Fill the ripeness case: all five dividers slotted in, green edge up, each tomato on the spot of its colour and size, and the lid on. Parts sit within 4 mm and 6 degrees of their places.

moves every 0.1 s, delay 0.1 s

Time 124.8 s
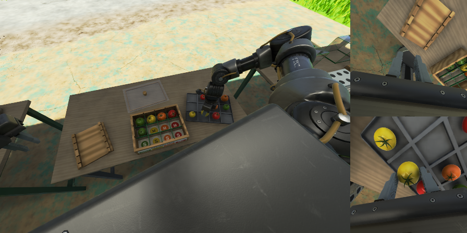C560 R549663351500600500549500587049e598558349 L370606281500600500564500577027e351518226 E472559

R472457491
R458469486e462482517 Le500500500
R447483483e445489522
R444493482e438496519
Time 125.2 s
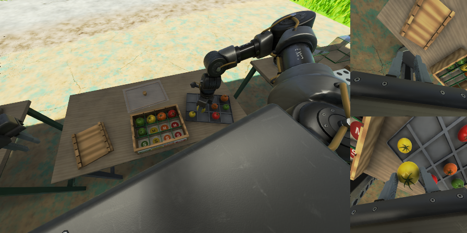C560 R537648347500600500549500587049e592549352 L369605281500600500564500577027e350518226 E472560

R443499481e436502516
R444500481e436504512
R444499481e435503507
R443500481e436502503
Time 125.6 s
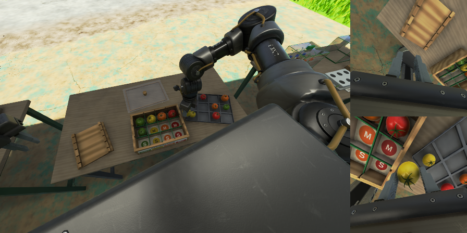C560 R511647339500600500549500587049e560549360 L370606281500600500564500577027e351518226 E472559

R443501481e437502498
R443499481
R443500481
R444501481
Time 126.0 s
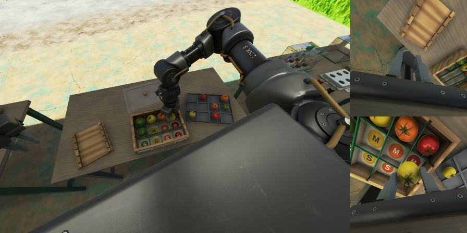C560 R488647332501600500549500587049e535550358 L370606281500600500564500577027e351518226 E472559

R446503482
R451504484
R462505488
R475505492
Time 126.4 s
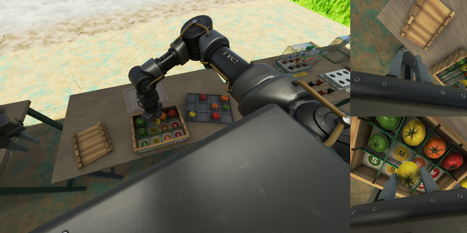C560 R470648326501600500549500587049e519552353 L370606281500600500564500577027e351518226 E472559

R489503496
hold
hold
hold
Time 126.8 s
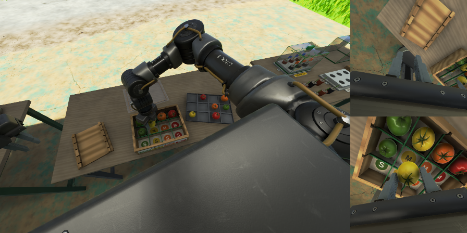C560 R465650324500600500549500587049e513554350 L370606281500600500564500577027e351518226 E472559

R500499500
hold
hold
R500499500
